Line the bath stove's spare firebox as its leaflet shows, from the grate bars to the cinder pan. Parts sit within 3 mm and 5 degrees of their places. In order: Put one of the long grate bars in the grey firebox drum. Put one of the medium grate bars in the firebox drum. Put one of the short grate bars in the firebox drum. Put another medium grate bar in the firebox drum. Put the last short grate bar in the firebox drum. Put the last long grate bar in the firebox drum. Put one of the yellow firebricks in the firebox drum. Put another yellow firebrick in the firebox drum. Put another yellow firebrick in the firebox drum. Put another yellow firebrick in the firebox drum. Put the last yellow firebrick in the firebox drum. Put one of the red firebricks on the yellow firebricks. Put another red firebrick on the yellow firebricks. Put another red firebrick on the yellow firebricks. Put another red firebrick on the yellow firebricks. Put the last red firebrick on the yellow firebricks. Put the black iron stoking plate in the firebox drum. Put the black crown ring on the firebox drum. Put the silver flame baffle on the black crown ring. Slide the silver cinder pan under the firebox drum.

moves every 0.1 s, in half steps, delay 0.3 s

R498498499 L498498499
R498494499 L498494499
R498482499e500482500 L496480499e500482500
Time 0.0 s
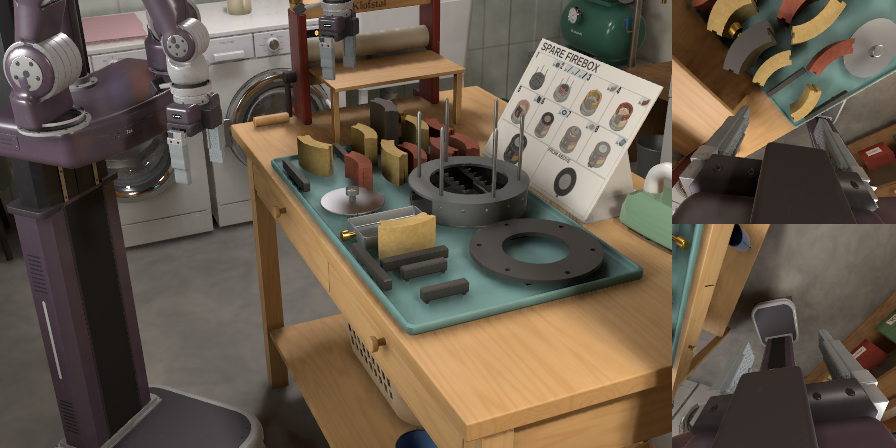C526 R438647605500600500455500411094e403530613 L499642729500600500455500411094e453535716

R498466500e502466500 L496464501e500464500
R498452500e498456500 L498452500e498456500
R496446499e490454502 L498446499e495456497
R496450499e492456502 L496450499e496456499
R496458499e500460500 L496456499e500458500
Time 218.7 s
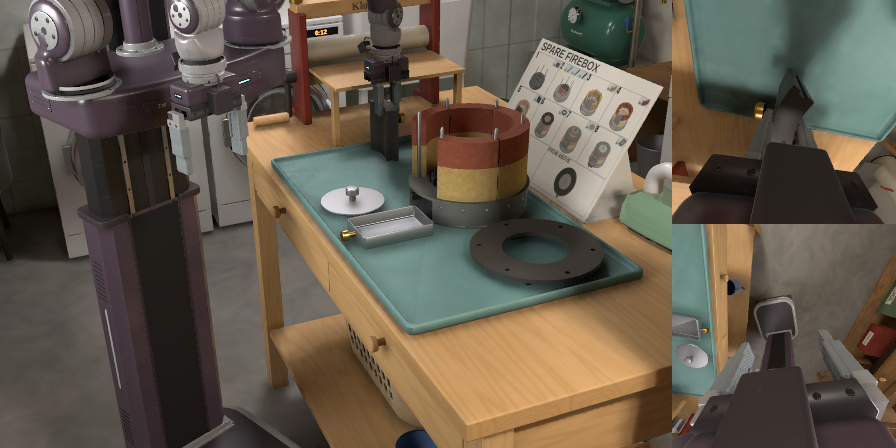C526 R451625562500600500428500430094e417512583 L527671741500600500408500462031e506551717

L498418497502488499500
L498422497500478500500
L501444497500480500500
L502466499500486500500
L500480500
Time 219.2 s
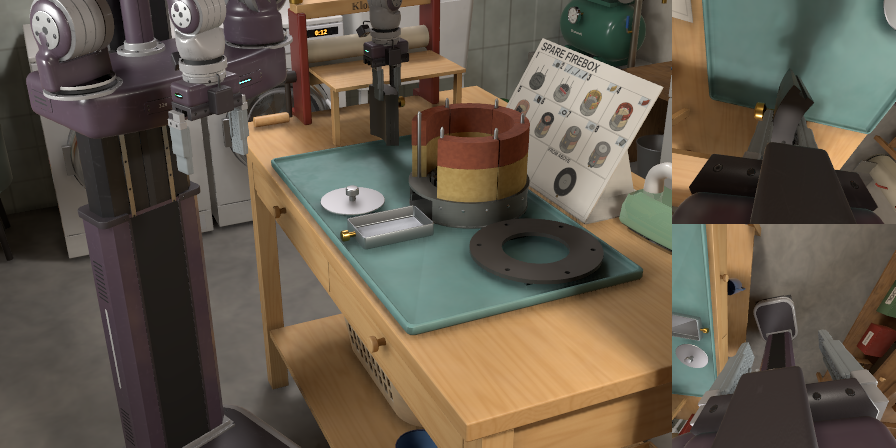C526 R451625562500600500428500431094e417512583 L527659740500600500409500458031e503541714

hold
hold
hold
hold
hold
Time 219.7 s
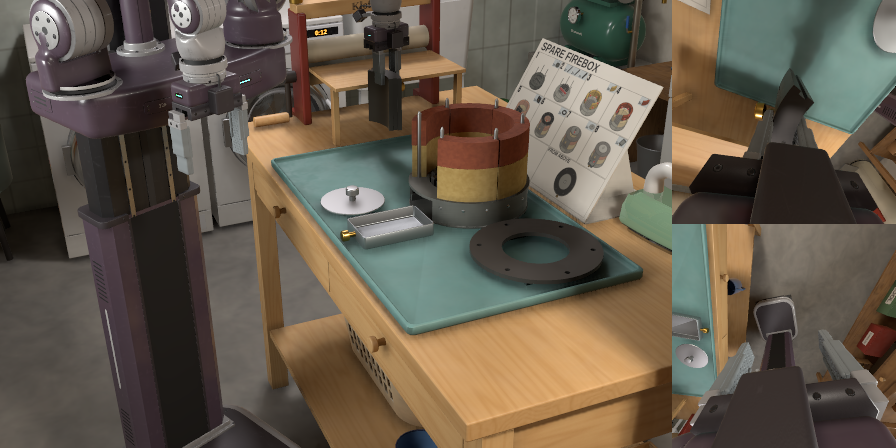C526 R451625562500600500428500430094e417512583 L527651740500600500414500448031e501536711

L499478498500494500500
L499462496500486500500
L499438491500474500500
L499418484500458500500
L502404470502440499500
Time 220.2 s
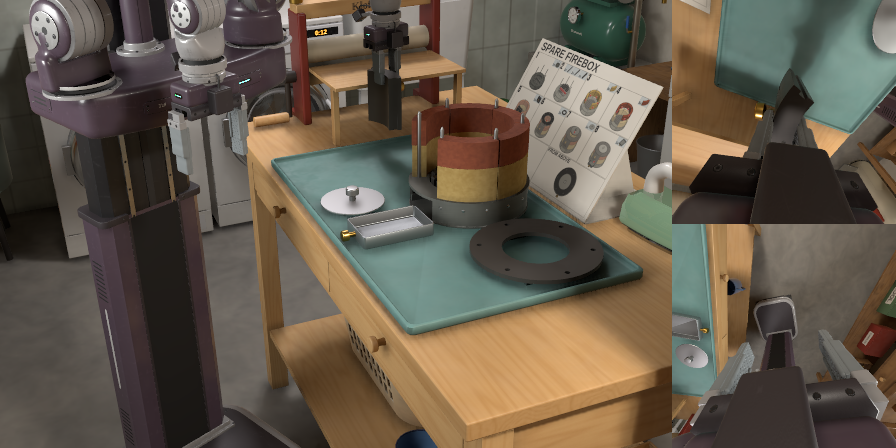C526 R451625562500600500428500431094e417512583 L527650740500600500416500447031e501535711

L506404455502428499500
L510416440500422500500
L512432432499418498500
L513446426499418498500
L511458423498418501500
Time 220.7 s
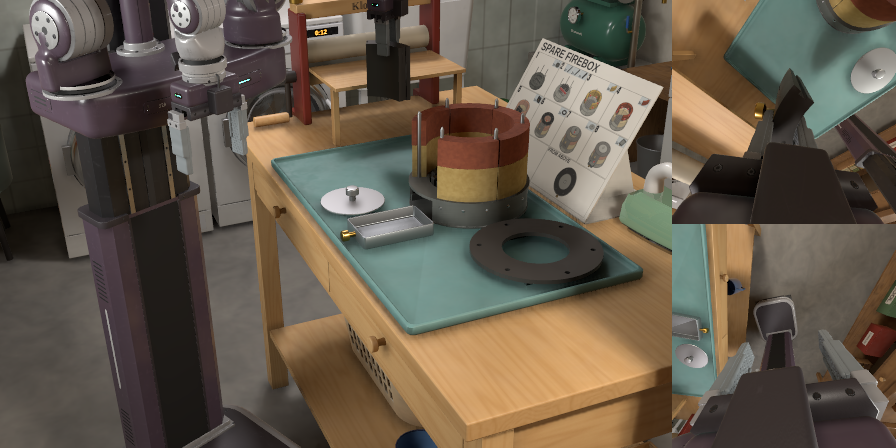C526 R451625562500600500428500431094e417512583 L528630734501600501448501414031e495521700

L512468420498418501500
L512476420499418498500
L512482420499418498500
L512484420499418498500
L512488420499420498500
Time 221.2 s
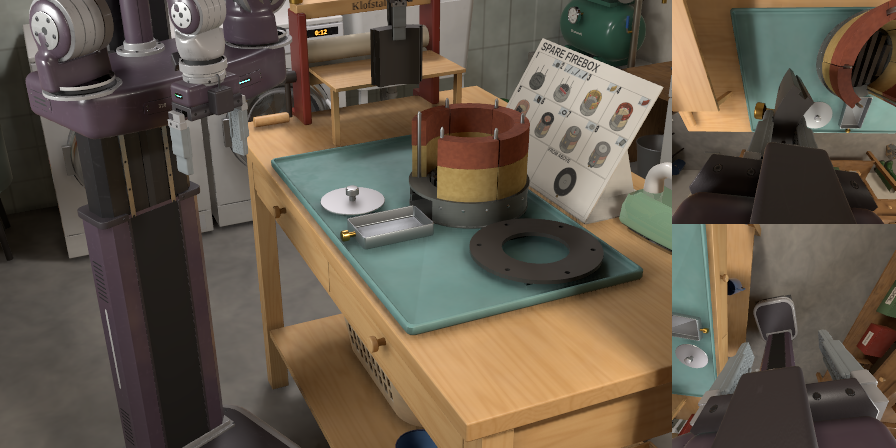C526 R451626562500600500428500430094e417512583 L532619714500600501524501403031e491512686

L512492417499418498500
L512492413499418498500
L511492408497420499500
L513492405497422499500
L515492401499424498500
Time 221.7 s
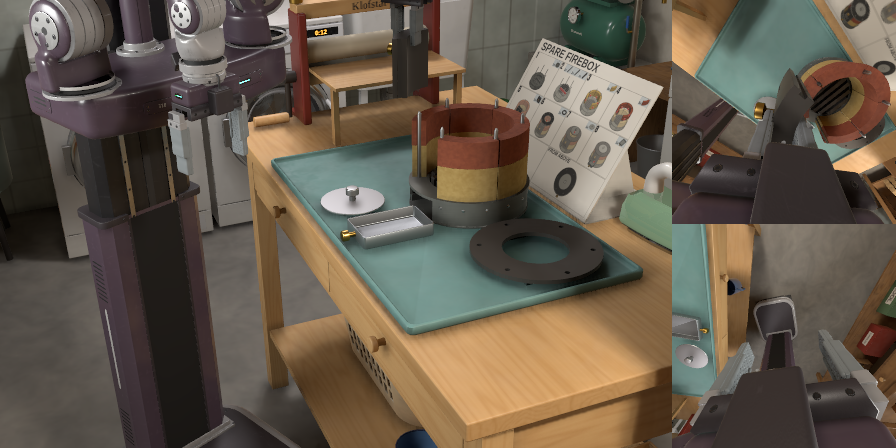C526 R451626562500600500428500430094e417512583 L536617692501600501586500449031e490509675

L515492403499434498500
L512494413499450498500
L507494438500468500500
L503492462499482498500
L499490484499492498500
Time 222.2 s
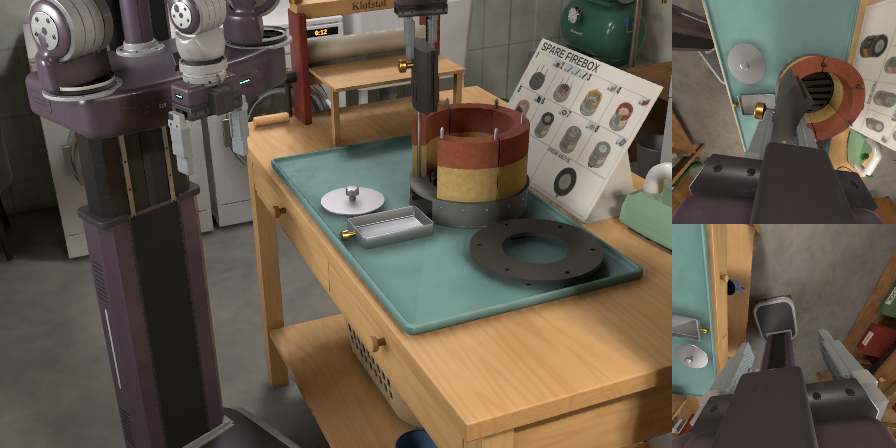C526 R451626561500600500428500430094e417512583 L540617666500600501598500518031e492510665

L495490496
hold
hold
hold
hold
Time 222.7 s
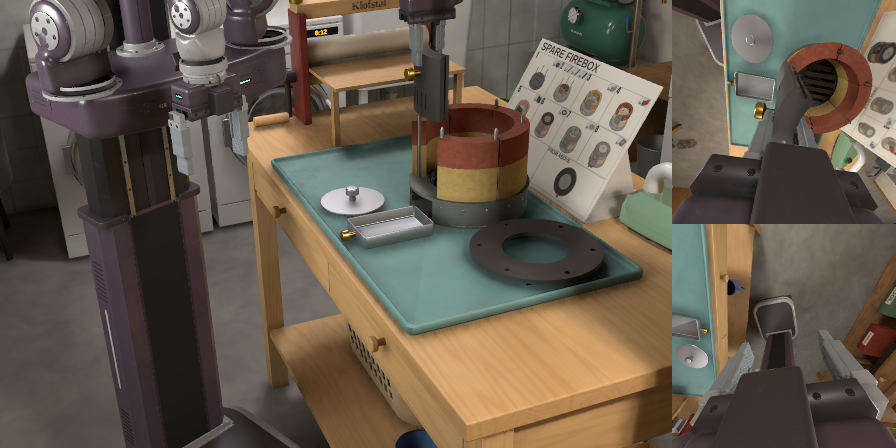C526 R451626562500600500428500430094e417512583 L542617657500600501594500534031e494510661

hold
L493492500
hold
hold
hold
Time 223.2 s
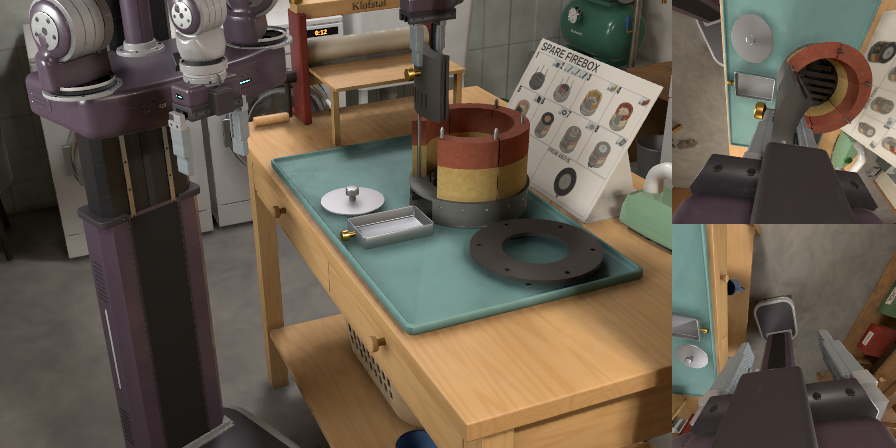C526 R452626561500600500428500430094e417512583 L542617657500600501594500534031e494510661

hold
L496490501
hold
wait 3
L494496502
L492502506
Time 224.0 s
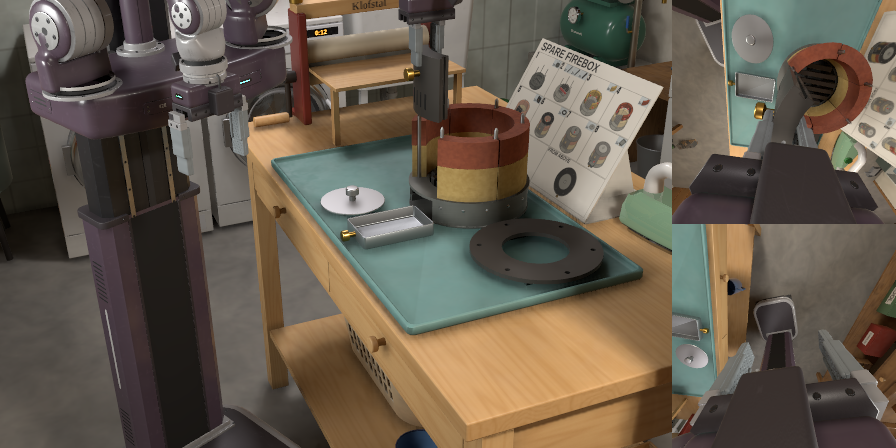C526 R451626562500600500428500430094e417512583 L541617657500600501594500534031e494510661

L492508506
L492510503500502500500
L494510502
L496514501
L494538502
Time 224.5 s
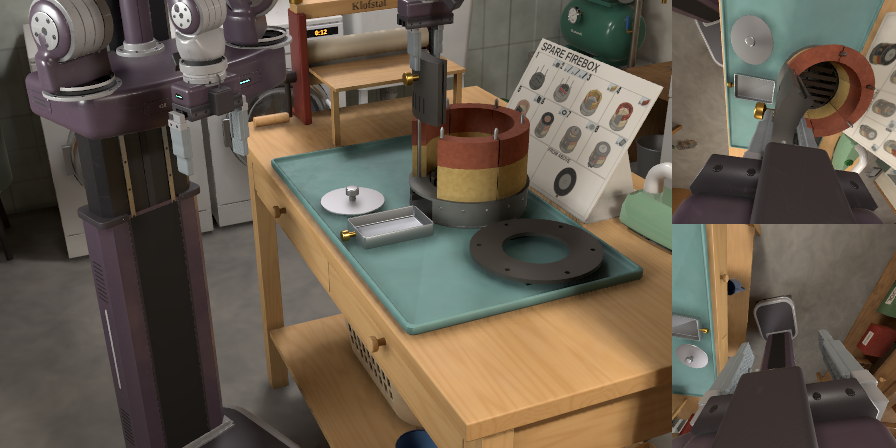C526 R452626562500600500428500430094e417512583 L541620658500600501594500534031e495511661

L493564504
L502494506500500500500
L505494504
hold
hold
